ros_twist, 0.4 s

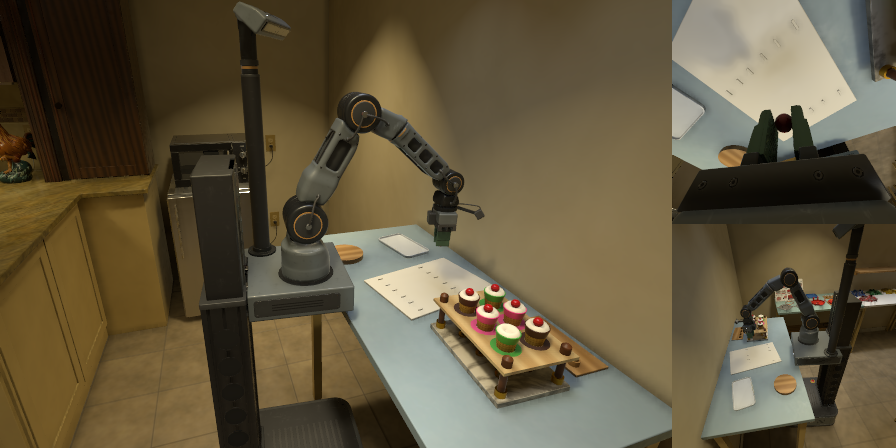R 483 13 1039, 1 0 -100, -23 -97 0, 20. Base. Camera -61 -987 1522, 19 91 -37, 98 -20 1

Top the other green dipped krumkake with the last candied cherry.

twist: {linear: {x: -0.017, y: -0.236, z: 0.030}, angular: {x: 0.00, y: 0.00, z: -0.31}}
gripper: {position: 0.017}
cmd_vel: {linear: {x: 0.000, y: 0.000}, angular: {z: 0.000}}
